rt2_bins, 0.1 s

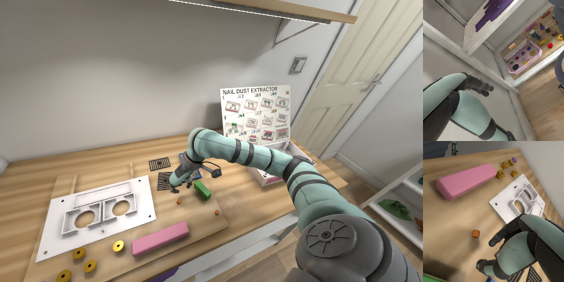R 438 -203 849, 6 -20 -98, 17 97 -19, 15, tips 13 20 104, 13 59 105, 6 37 62. L 70 331 469, 0 0 -100, -100 0 0, 81, tips 13 10 103, 18 -89 104, 3 -89 105. Base. Head -37 31. Camera 161 -54 1325, 58 -52 -63, -59 -80 11

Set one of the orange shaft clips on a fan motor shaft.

0 129 126 129 124 124 119 206 128 128 128 128 128 128 128 128 128 128 128 128 128 128 128 0 128 128 128 128 128 128 128 128 128 128 128 128 128 128
